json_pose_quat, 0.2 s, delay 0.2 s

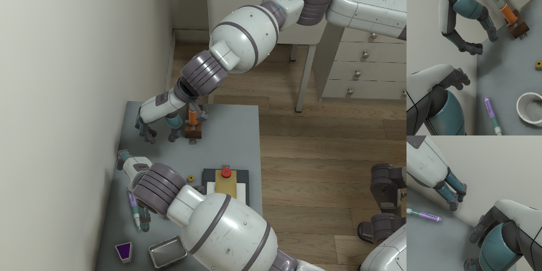R 908 208 109, -1 1 -100, 99 17 -1, 32, tips 21 32 153, 30 84 155, 6 84 154. L 932 386 93, 27 13 -95, -53 85 -3, 119, tips 22 31 142, 30 -146 143, 6 -147 143. Base. Camera 661 850 1054, 12 -57 -81, -98 -20 0
{"right": {"position": [0.908, 0.208, 0.109], "rotation": [0.007, -0.645, -0.765, 0.000], "gripper": 0.032, "thumb": [0.021, 0.032, 0.153], "index": [0.030, 0.084, 0.155], "middle": [0.006, 0.084, 0.154]}, "left": {"position": [0.932, 0.386, 0.093], "rotation": [0.149, -0.274, 0.950, 0.027], "gripper": 0.119, "thumb": [0.022, 0.031, 0.142], "index": [0.030, -0.146, 0.143], "middle": [0.006, -0.147, 0.143]}, "base": [0.000, 0.000, 0.000]}

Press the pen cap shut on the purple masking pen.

{"right": {"position": [0.908, 0.208, 0.110], "rotation": [0.006, -0.644, -0.765, 0.000], "gripper": 0.031, "thumb": [0.022, 0.031, 0.153], "middle": [0.006, 0.084, 0.155]}, "left": {"position": [0.895, 0.379, 0.134], "rotation": [0.149, -0.270, 0.951, 0.026]}}
